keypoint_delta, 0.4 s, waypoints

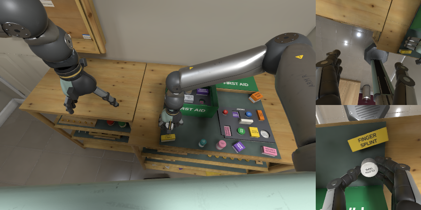R 63 660 312, 0 100 1, -99 0 12, 37, tips 0 -26 145, 23 24 146, 0 29 147, -23 24 146. L -225 409 273, 0 100 0, 100 0 5, 126, tips 0 76 145, 23 -74 147, 0 -74 147, -23 -74 147. Base. Camera 1551, 0 83 55, 100 0 0

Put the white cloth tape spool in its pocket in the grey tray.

R501491500484500502515500498t500518494i500492499m500483496r500492498 L500500500 B500500500
